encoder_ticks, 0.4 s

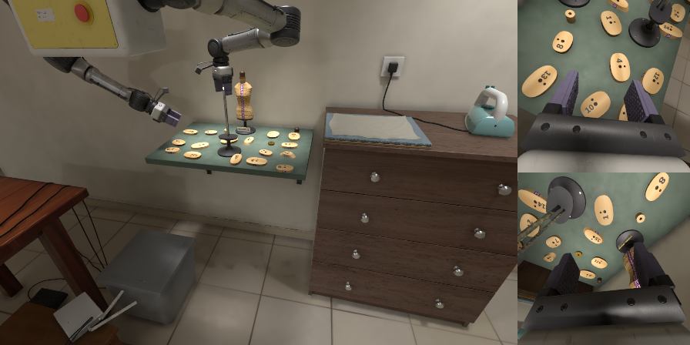R joints 69 39 -93 109 69 -80 116, 452 -155 1072, 0 0 -100, 70 72 0, 78. L joints 51 42 -109 102 -32 -8 -97, 388 73 945, 29 -78 -56, -94 -35 0, 67. Torso joints 571. Base. Camera -641 -605 1340, 83 23 -51, 25 -97 -3
2828,2497,984,3287,2831,1142,3369,78,2629,2523,810,3208,1682,1959,943,67,571,0,0,2048

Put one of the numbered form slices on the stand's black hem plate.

2752,2458,938,3180,2758,1239,3343,71,2629,2524,810,3209,1682,1959,943,67,571,0,0,2048
